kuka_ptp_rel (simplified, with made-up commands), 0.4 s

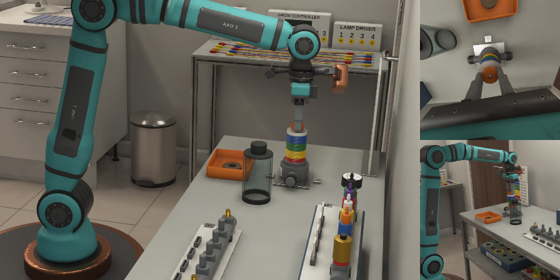R joints -18 6 96 0 78 1, 687 202 166, 0 0 -100, -29 96 0, 32. Camera 1161 -1556 767, -36 87 -34, 92 39 2

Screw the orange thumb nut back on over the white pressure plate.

PTP_REL {A1 0.03, A2 -0.01, A3 0.03, A4 0.05, A5 -0.05, A6 46.22}
GRIP(22.4)
